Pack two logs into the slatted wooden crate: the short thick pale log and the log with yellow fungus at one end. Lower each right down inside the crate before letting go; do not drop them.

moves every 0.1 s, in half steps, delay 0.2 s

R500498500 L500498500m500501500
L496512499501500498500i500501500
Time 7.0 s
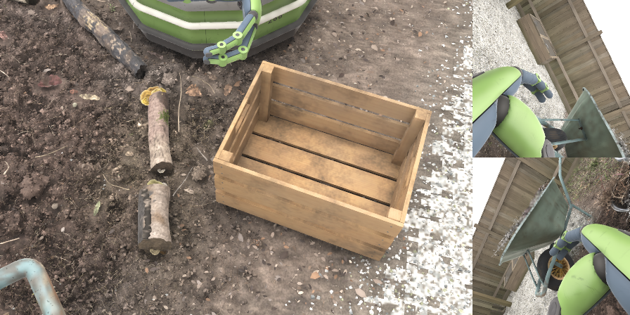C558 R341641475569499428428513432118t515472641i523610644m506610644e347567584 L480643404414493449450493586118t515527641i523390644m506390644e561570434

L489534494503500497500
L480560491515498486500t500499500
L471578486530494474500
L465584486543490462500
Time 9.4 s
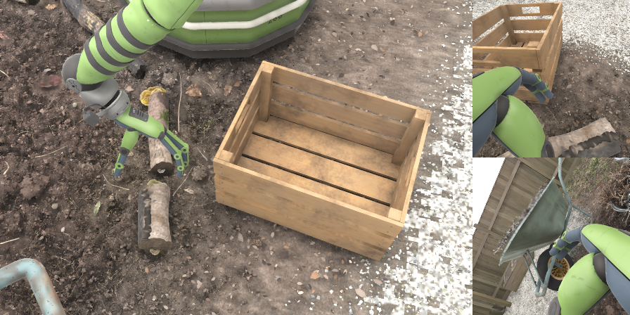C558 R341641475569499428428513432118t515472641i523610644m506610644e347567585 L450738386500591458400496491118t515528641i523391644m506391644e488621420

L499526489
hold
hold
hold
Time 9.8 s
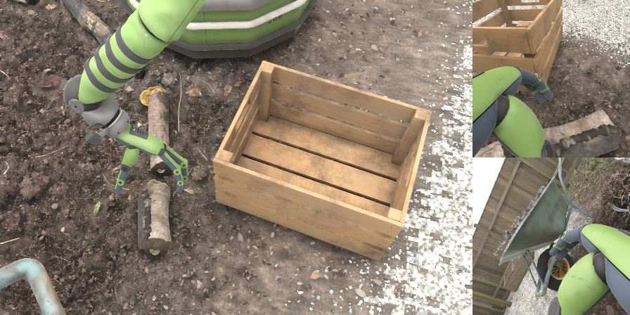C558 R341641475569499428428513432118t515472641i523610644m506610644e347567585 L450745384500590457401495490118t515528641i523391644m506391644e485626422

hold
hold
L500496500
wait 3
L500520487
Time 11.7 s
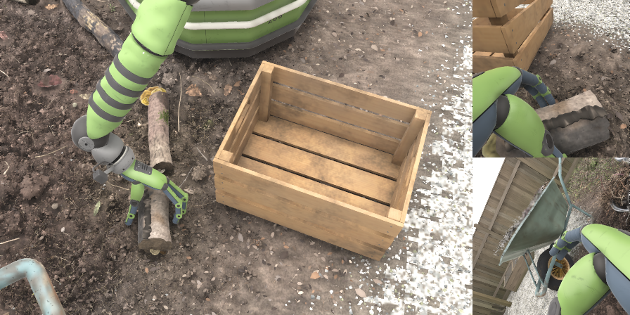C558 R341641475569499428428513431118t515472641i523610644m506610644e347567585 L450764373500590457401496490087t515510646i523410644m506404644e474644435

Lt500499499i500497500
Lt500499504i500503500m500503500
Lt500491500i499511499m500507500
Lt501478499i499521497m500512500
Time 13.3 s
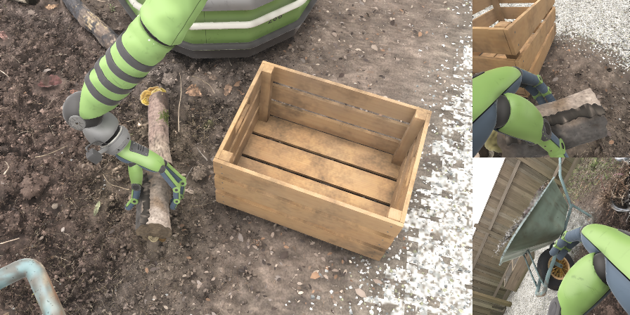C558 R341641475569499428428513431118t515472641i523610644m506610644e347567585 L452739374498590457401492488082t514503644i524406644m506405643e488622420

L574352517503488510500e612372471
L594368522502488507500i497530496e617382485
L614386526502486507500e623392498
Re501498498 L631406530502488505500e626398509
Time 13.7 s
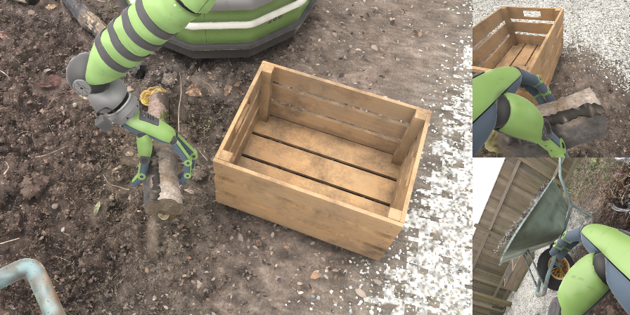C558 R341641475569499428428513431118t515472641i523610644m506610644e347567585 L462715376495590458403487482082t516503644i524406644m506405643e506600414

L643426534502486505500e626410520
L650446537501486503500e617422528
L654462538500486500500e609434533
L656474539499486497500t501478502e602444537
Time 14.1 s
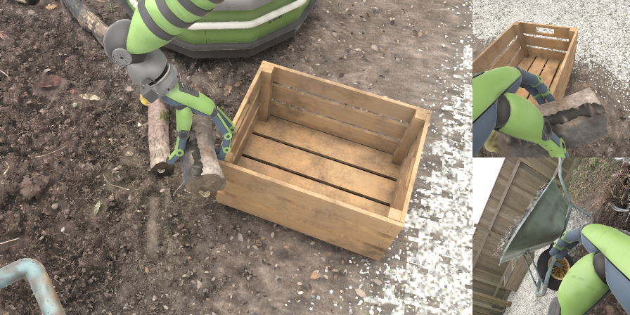C558 R341641475569499428428513431118t515472641i523610644m506610644e347567585 L484702381496591458405484475082t516503644i524406644m506405643e527584417

L656486539499486496500e592454540
L657492537500484494500e586460540
L656500539500484494500e579466542
L658502539501484492500e574470542
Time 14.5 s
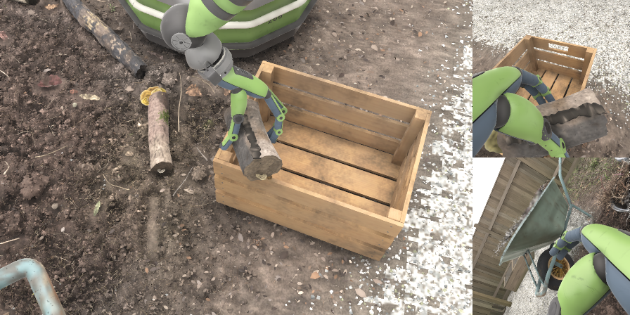C558 R341641475569499428428513431118t515472641i523610644m506610644e347567585 L510699387500590457407485467082t515503644i524406644m506405643e543576423

L658506539501484492500e570476543
L656508539501484492500e565480544
L651508535501486492500e565482545
L640510535501488492500
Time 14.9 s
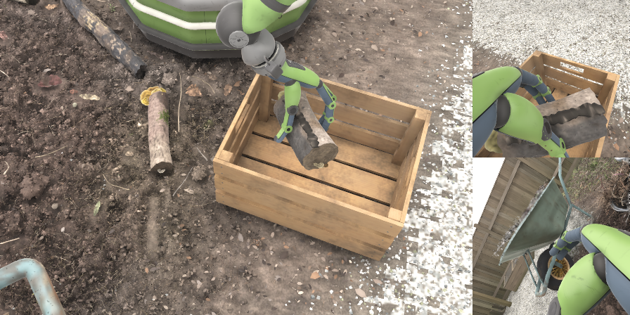C558 R341641475569499428428513431118t515472641i523610644m506610644e347567584 L536700393508590458409489459082t515503644i524406644m506405643e555571430

L622508531503490492500
L601506526503494492500
L580502519502496494500t502477502i498530496
L555502512
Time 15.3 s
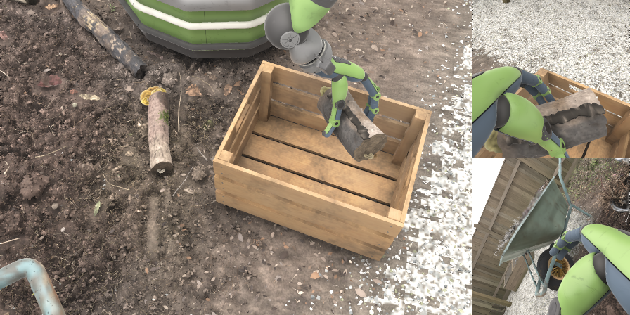C558 R341641475569499428428513432118t515472641i523610644m506610644e347567585 L557702399514590459412493454082t515503644i524406644m506405643e563570436

L531498508501498496500
hold
hold
L500496500500500500500
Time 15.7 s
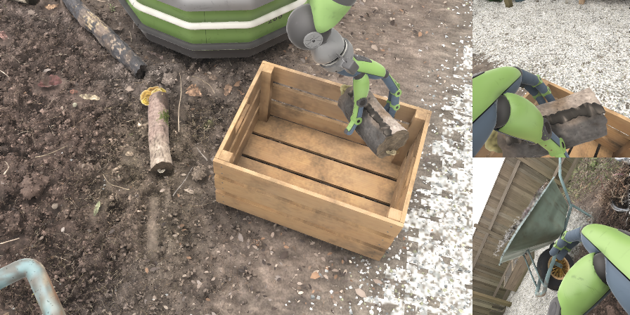C558 R341641475569499428428513432118t515472641i523610644m506610644e347567584 L564703400516590460412495453082t515502644i524406644m506405643e565569437

Le507504504
hold
L499498502
hold
L499500502
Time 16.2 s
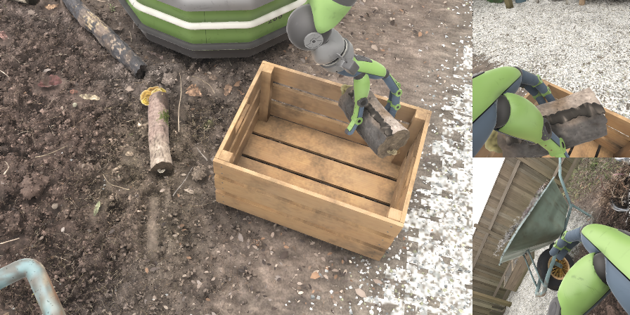C558 R341641475569499428428513431118t515472641i523610644m506610644e347567584 L565703400516590460412495453082t515502644i524406644m506405643e565570438

L501516503
L502540501t501476502i497530496
L500572500
L499598502e497596484
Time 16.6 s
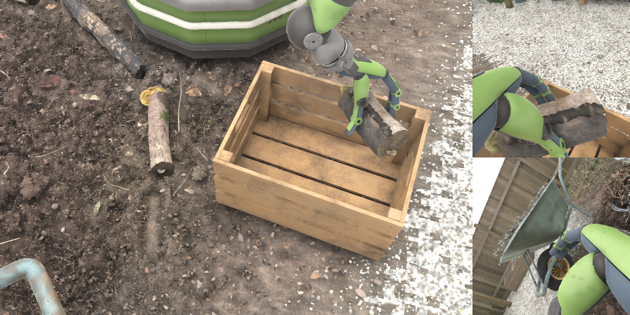C558 R341641475569499428428513432118t515472641i523610644m506610644e347567584 L565704400516590460412495453082t515502644i524406644m506405643e565572437

L499616502e496614486
L501624503e494622492
L499626502e487620494
L499626502e484620499
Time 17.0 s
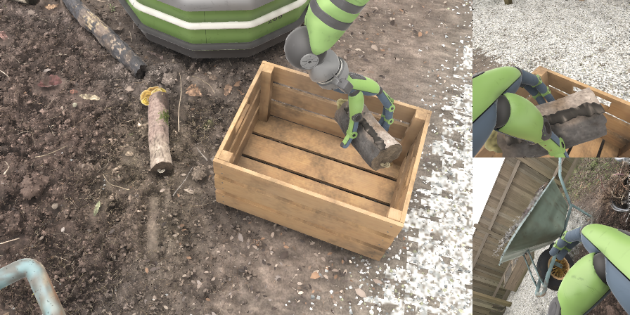C558 R341641475569499428428513432118t515472641i523610644m506610644e347567584 L565721400516590461412495453082t515502644i523405644m506405643e565589435

L499620502
L499610502
L499596502
L501584504498500499500
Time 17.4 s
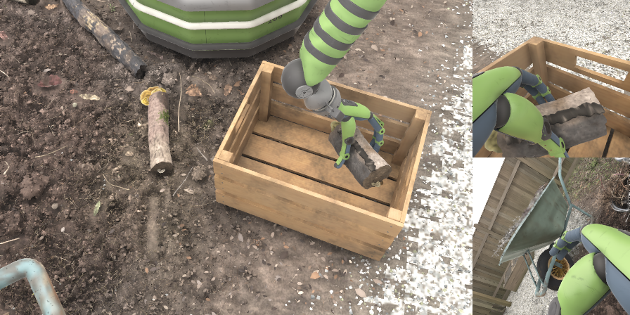C558 R341641475569499428428513432118t515472641i523610644m506610644e347567584 L565742400516590461412495453082t515502644i523405644m506405643e562608435

L499568502e483568511
L499556502
L500540500t502475502i498530496
L499528502
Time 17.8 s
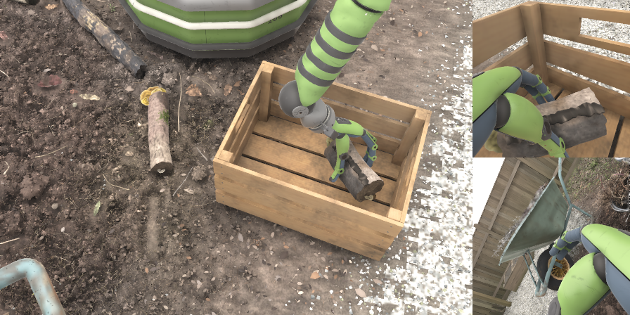C558 R341641475569499428428513432118t515472641i523610644m506610644e347567584 L564756400516590460412495453082t515502644i523405644m506405643e558620436

L500514500
hold
hold
hold
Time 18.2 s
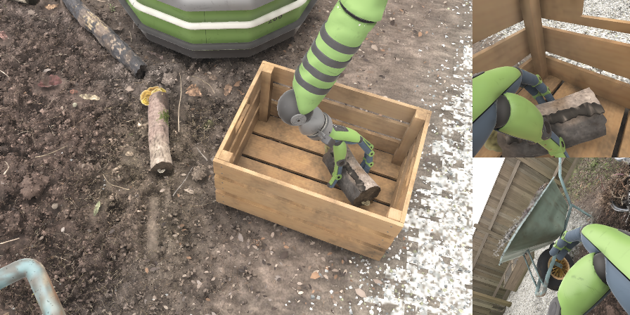C558 R341641475569499428428513432118t515472641i523610644m506610644e347567584 L564761400516590460412495453082t515501645i523405644m506404643e557624437

Lt500489505i499516499m500505499
Lt500499501i500500501m500500501
Lt500501499i500499500m500499500
Lt500502498i500497500m500497500
Lt500502499i500498500m500497500
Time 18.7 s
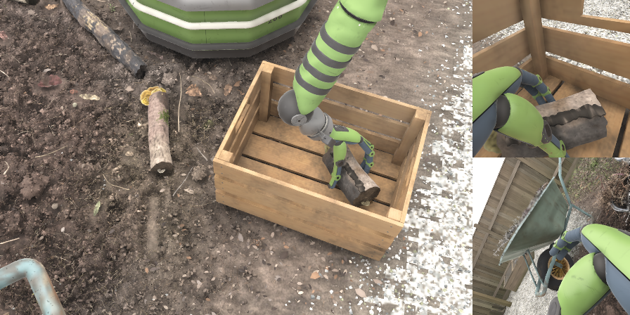C558 R341641475569499428428513432118t515472641i523610644m506610644e347567584 L565761401516590460412495453084t515503645i524404644m506404644e557624437

Lt500502499i500497500m500497500
Lt500510500i500491500m500492500
Lt500520497i499487499m500488500
Lt500516498i499491499m500491500
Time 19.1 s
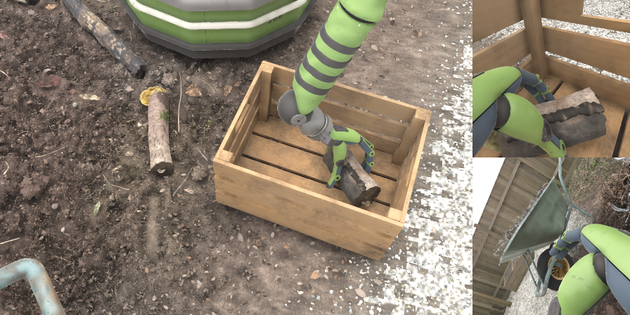C558 R341641475569499428428513432118t515472641i523610644m506610644e347567584 L565761400516590460412495453093t515507644i524399644m506399644e557624437

Lt500512498i500498500m500497500
Lt500503500i500503500m500502500
L500488500i500504500m500504500
L502468501i500504500m500504500
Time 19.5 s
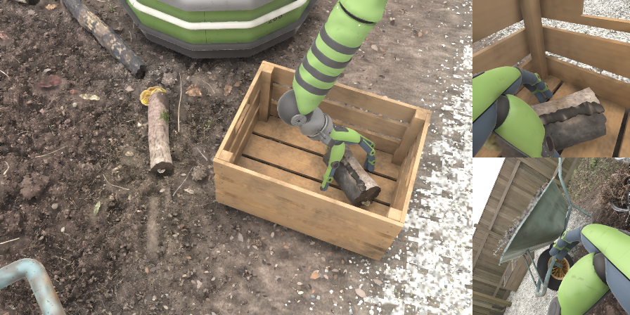C558 R341641475569499428428513432118t515472641i523610644m506610644e347567584 L565761400516590460412495453117t515523643i523391644m506391644e557624437

L502440501
L502412501
L499386502500502500500e531394490
L497360503501506498500e532372492
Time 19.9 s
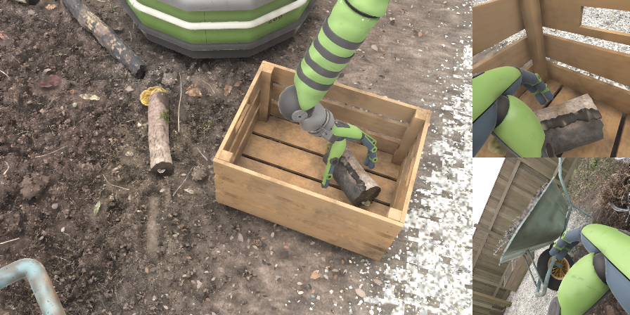C558 R341641475569499428428513431118t515472641i523610644m506610644e347567584 L565753401516590460412495453113t515523643i523395644m506395644e559617435

L487346506504518495500e522360491
L473340510506534487500e503356484
L459352514511552480500t500495500i500506500m500506500e483370482
L446370515511564474500t500492502i500511500m500511500e464390475
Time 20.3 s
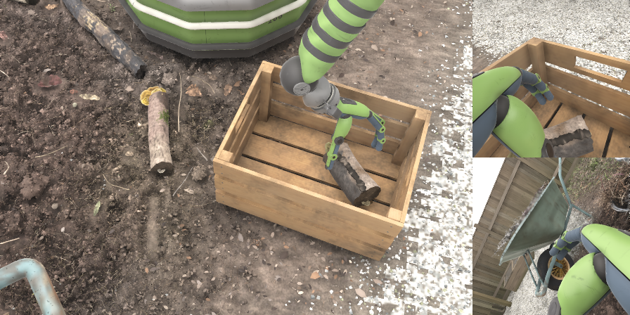C558 R341641475569499428428513431118t515472641i523610644m506610644e347567584 L563730401516590460408498460113t515523643i523395644m506395644e563595434

L435392511512572472500i500505500m500505500e454418474
L422410507512574472500t500496500i500505500m500505500e446436471
L411426501510576472500t500499499
L403438499509576474500
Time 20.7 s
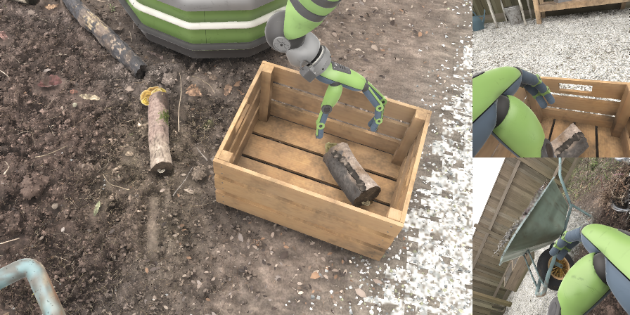C558 R341641475569499428428513431118t515472641i523610644m506610644e347567584 L553711403514591460401513497097t515515644i523403644m506403644e557579430

L398450497508576475500t500500501
L391462497508576475500t500498499e433488468
L389472498506576477500t500496503i500503500m500502500
L386482501506578477500t500500501i500501500m500501500
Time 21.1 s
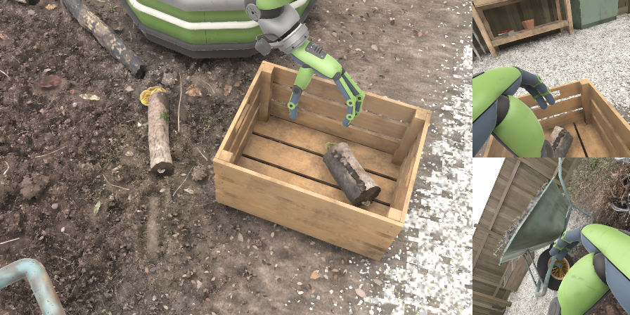C558 R341641475569499428428513432118t515472641i523610644m506610644e347567585 L537702403510591460412527539094t515515644i523406644m506405644e546574424

L386490505503578478500t500500499i500499500
L385498509504576476500t500499497i500498500m500499500
L387504516502576475500i500499500e422526473
L387512522503576473500e422530475
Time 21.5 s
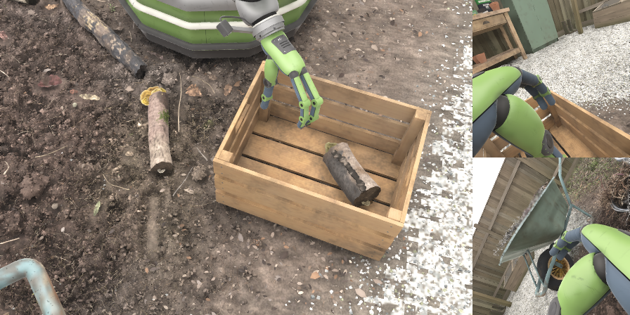C558 R341641475569499428428513432118t515472641i523610644m506610644e347567585 L518700403504591460441535573094t515515644i523406644m506406644e534575419

L391518528501576473500
L393522535499576472500
L397526543500574470500
L401532549500574470500
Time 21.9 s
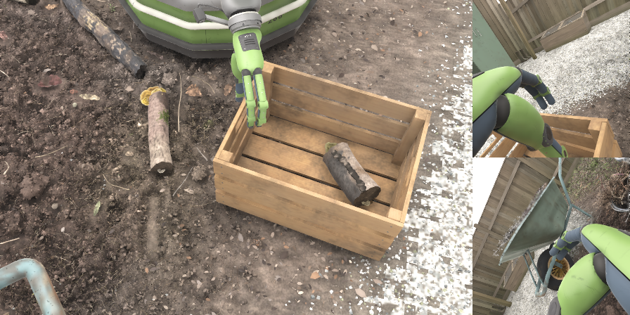C558 R341641475569499428428513432118t515472641i523610644m506610644e347567585 L499702407501591459483540590092t515513643i523406644m506406644e520580415

L407536555500574470500
L412540559500574470500
L417544564500574468500
L420548568500574468500
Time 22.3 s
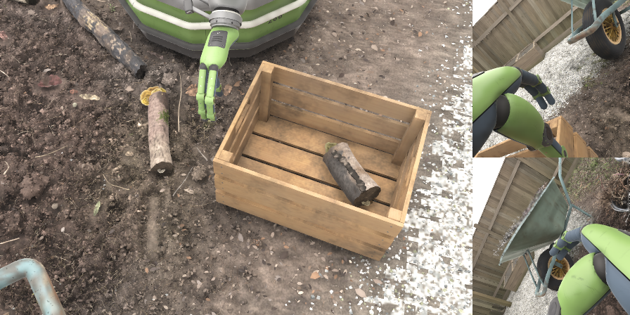C558 R341641475569499428428513432118t515472641i523610644m506610644e347567585 L484708416500591459528540587092t515513643i523406644m506406644e503587414

L423550571500574468500e392540514
L427552572500574468500e394538519
L431556572500574468500
L435562573500574468500
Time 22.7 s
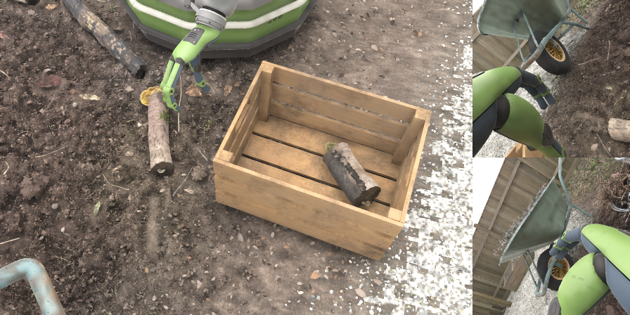C558 R341641475569499428428513432118t515472641i523610644m506610644e347566584 L471716427499591459568531567092t515513643i523406644m506406644e486594415

L435570573502572469500
L434584577503568472500
L437594567503558478500
L442598552503542486500
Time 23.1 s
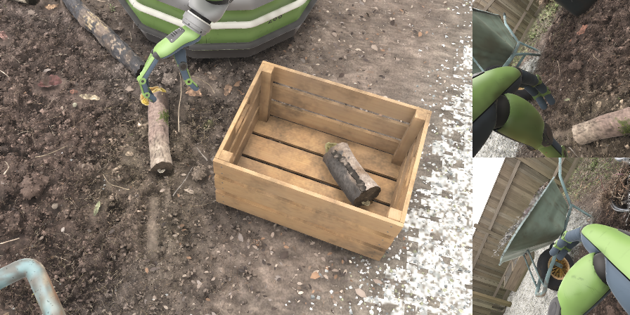C558 R341641475569499428428513432118t515472641i523610644m506610644e347567585 L460727439499591460593516533092t515513643i523406644m506406644e467600421

L458592530503524492500
L472578514
L484556503
hold
